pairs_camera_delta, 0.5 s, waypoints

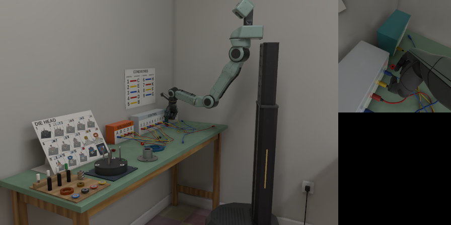R -21 59 2610, -42 91 2, 45 19 87, 9, tips 22 36 129, 24 77 131, 8 52 88, -13 49 79. Base. Camera 586, 0 -98 -18

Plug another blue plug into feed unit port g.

position x=+13 y=-12 z=-9 rotation rx=-0.2 ry=+0.0 rz=-0.2 grip=-1 thumb thumb_x=+0 thumb_y=+0 thumb_z=+0 index index_x=+0 index_y=+0 index_z=+0 middle middle_x=+0 middle_y=+0 middle_z=+1 ring ring_x=+0 ring_y=+0 ring_z=+0 | base forward=+0 left=+0 turn_left=+0.0
